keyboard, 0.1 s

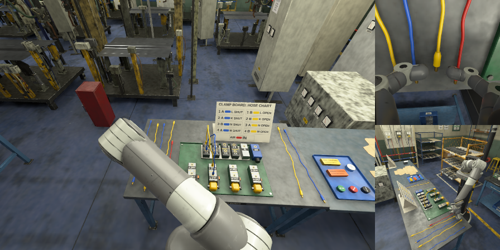R -178 955 477, 7 100 -6, 99 -8 -7, 27, tips 0 -27 158, 30 125 157, 0 24 160, -30 125 157. Base. Head -13 45. Camera 994, 0 71 70, 100 0 0

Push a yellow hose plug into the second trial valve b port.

> d1 f9 w1 e1 x1
